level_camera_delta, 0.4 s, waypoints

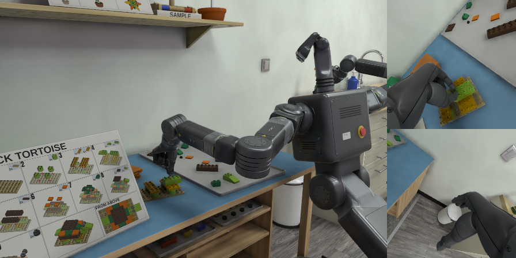R 677 250 1690, 0 100 0, -58 0 81, 96, tips 15 -12 123, 21 106 124, 4 106 125, -13 107 122, -28 104 102. L -92 435 1150, 1 100 0, 44 0 -90, 0, tips 15 -36 123, 16 -54 124, 6 -43 74, -10 -40 66, -22 -39 59. Base. Camera 1254, 0 23 97, 100 0 0

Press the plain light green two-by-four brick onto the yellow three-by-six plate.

R500500501500500500500 L500502500t499500501i499499501m500500501r500500501l501500501 B500500500
